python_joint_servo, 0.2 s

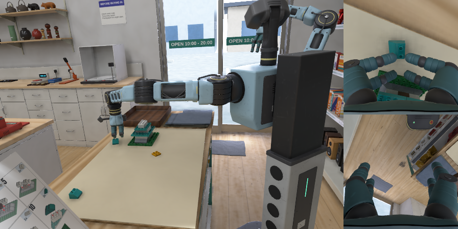R joints 2 140 27 92 -36 107 113, 360 -309 426, 0 0 -100, 0 100 0, 112, tips 19 -66 131, 19 66 131, -19 66 131, -19 -66 131. L joints 94 60 -111 54 -78 77 -26, 523 526 36, 0 0 -100, 95 -31 0, 12, tips 19 14 109, 19 -14 109, -19 -14 109, -19 14 109. Torso joints 652. Base. Camera -613 776 518, 85 -42 -31, -46 -88 -6
right.servo_j([0.034, 2.436, 0.465, 1.612, -0.629, 1.864, 1.965])
right.gripper.move(0.112)
right.move_thumb(0.019, -0.066, 0.131)
right.move_index(0.019, 0.066, 0.131)
right.move_middle(-0.019, 0.066, 0.131)
right.move_ring(-0.019, -0.066, 0.131)
left.servo_j([1.642, 1.046, -1.943, 0.949, -1.355, 1.340, -0.445])
left.gripper.move(0.012)
left.move_thumb(0.019, 0.014, 0.109)
left.move_index(0.019, -0.014, 0.109)
left.move_middle(-0.019, -0.014, 0.109)
left.move_ring(-0.019, 0.014, 0.109)
torso.move(0.652)
base.move(0.000, 0.000, 0.000)

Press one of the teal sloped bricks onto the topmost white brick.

left.servo_j([1.617, 1.040, -1.943, 0.940, -1.349, 1.317, -0.449])
left.move_index(0.019, -0.014, 0.108)
left.move_middle(-0.019, -0.014, 0.108)
